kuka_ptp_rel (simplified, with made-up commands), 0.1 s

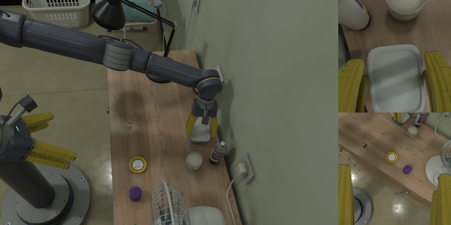R joints 92 44 -55 140 -127 103 15, 451 -100 420, 48 48 -73, 74 -67 5, 110. L joints 73 14 -54 24 -133 97 -104, 822 222 56, 8 -36 -93, -98 -20 0, 82. Camera 749 -390 1093, -6 55 -84, 98 21 7

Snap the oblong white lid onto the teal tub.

L: PTP_REL {A1 0.09, A2 -0.23, A3 0.02, A4 -0.54, A5 0.06, A6 -0.14, A7 -0.23}
L: GRIP(69.0)
